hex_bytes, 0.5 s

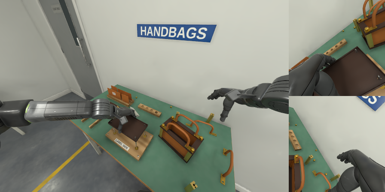R 324 306 314, 1 98 17, 4 -17 98, 96, tips 15 -12 123, 21 106 124, 4 106 125, -13 107 122, -28 104 102. L -96 470 350, 5 100 -2, -54 1 -84, 96, tips 15 20 119, 21 -109 123, 4 -108 124, -12 -107 121, -28 -101 104. Base. Camera 1410, 0 61 79, 100 0 0

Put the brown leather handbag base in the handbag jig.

8008008008008008000008008008008008008008008008008008008008008008007C9809C2F8008008000008008008007FF7F180080080080080A812803800800800800800800
